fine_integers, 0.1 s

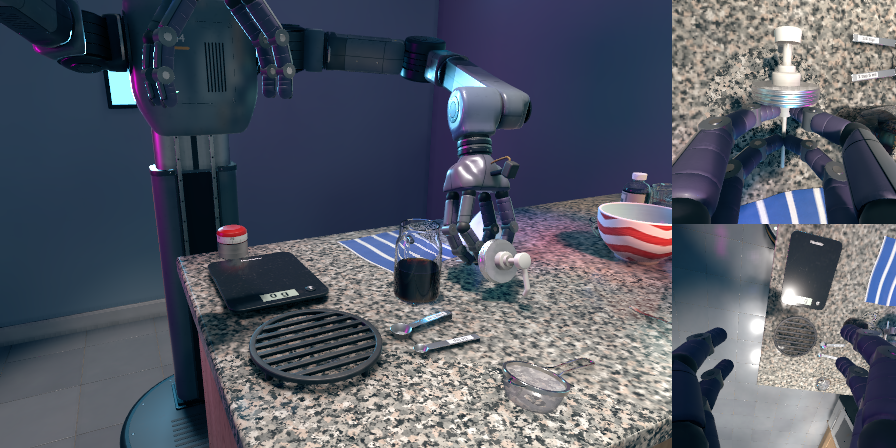R 664 -58 344, -1 4 -100, -21 98 4, 135, tips 22 -77 176, 22 77 176, -22 77 176, -22 -77 176. L 692 369 58, 34 -12 -93, -4 -99 11, 8, tips 22 14 175, 22 -13 175, -22 -9 175, -22 9 175. Camera 1281 -185 352, -87 40 -29, 42 91 0
66365,-5804,34365,3268,-31147,-668,13495,2211,-7722,17625,2211,7693,17643,-2211,7693,17643,-2211,-7696,17642,69188,36935,5772,29773,-279,5303,827,2209,1424,17536,2211,-1323,17499,-2211,-905,17511,-2211,863,17484

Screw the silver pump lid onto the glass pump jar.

66421,-2972,36149,7855,-30343,-1482,12138,2211,-7122,17625,2211,6593,17643,-2211,6593,17643,-2211,-6596,17642,68457,36146,10169,29288,-1263,5708,0,2209,-48,16877,2211,807,16526,-2211,1210,16494,-2211,-1056,16447
